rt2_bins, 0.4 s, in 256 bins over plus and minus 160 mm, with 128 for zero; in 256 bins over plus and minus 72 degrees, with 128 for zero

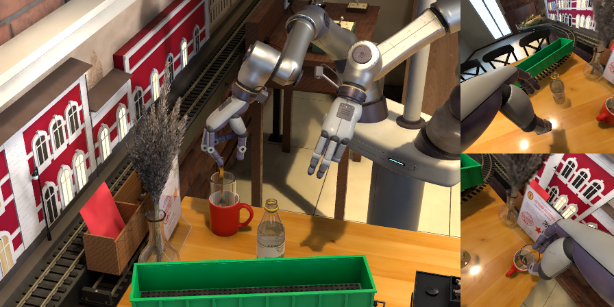R 686 -28 965, -6 20 -98, 81 -56 -16, 33, tips 17 28 137, 25 77 138, 5 77 138, -11 31 88. L 600 185 1015, 17 -23 -96, -81 -58 0, 76, tips 16 -5 137, 27 -98 138, 6 -98 138, -11 -31 88. Camera 1638 1093 1834, -56 -66 -51, -76 65 -1

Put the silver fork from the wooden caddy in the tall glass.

0 128 128 131 128 128 128 168 128 125 128 128 129 128 128 129 128 128 128 128 128 128 128 128 128 128 69 128 128 128 128 128 128 128 128 128 128 128 128
